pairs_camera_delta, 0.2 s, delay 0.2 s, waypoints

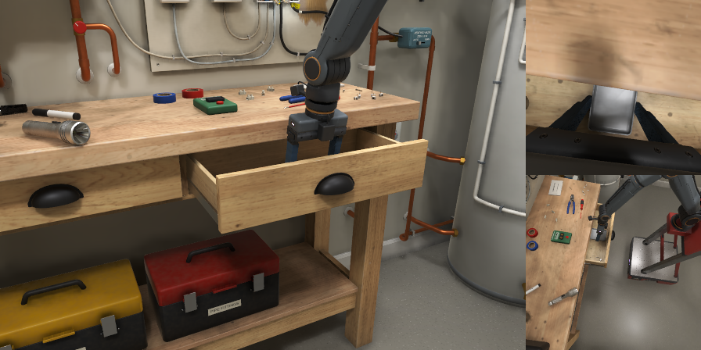R 112 9 1009, -7 86 51, 90 -16 41, 100. Camera 1098, -1 -93 -37

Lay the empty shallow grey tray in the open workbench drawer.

position x=+0 y=+0 z=+0 rotation rx=-0.1 ry=+0.1 rz=+0.0 grip=+28
